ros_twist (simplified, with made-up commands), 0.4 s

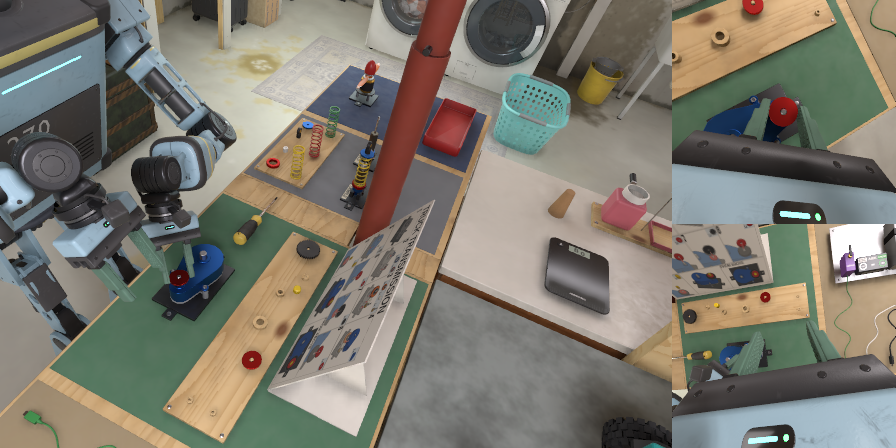R 488 -215 289, 51 4 -86, 8 -100 0, 60. L 432 -73 96, 41 -35 -84, -64 -77 0, 38. Base. Camera 841 -521 884, -17 68 -71, 91 39 16

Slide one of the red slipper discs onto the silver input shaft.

right_twist: {linear: {x: 0.000, y: 0.000, z: 0.000}, angular: {x: 0.00, y: 0.00, z: 0.00}}
right_gripper: {position: 0.060}
left_twist: {linear: {x: 0.000, y: 0.001, z: -0.038}, angular: {x: 0.00, y: 0.00, z: 0.00}}
left_gripper: {position: 0.028}
cmd_vel: {linear: {x: 0.000, y: 0.000}, angular: {z: 0.000}}
